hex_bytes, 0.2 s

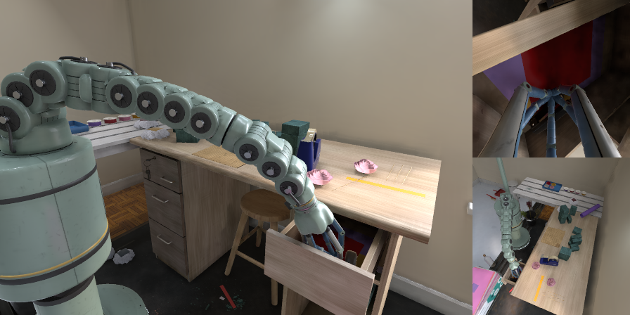R 268 498 572, 49 87 9, 80 -40 -45, 0, tips 0 -5 191, 5 -2 193, 3 5 193, -3 4 192, -5 -2 192. Camera 523, 0 34 94, 100 0 0

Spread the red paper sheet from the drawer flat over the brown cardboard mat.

81B7E97E980A83D79AFFF8006B388A9C576D8E290B96A8E36FB9718DD64E76D8DD
